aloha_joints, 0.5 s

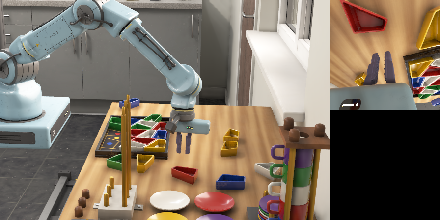R joints 33 53 14 80 -38 57 -108, 610 -275 61, -3 -10 -99, -99 12 1, 13. Torso joints 513. Base. Camera 633 -1724 678, -5 94 -33, 100 5 1
[0.571, 0.927, 0.243, 1.394, -0.668, 0.999, -1.877, 0.18, 0.513, 0.000, 0.000, 0.000]

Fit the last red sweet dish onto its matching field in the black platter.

[0.550, 1.083, 0.169, 1.057, -0.718, 1.167, -1.940, 0.18, 0.513, 0.000, 0.000, 0.000]
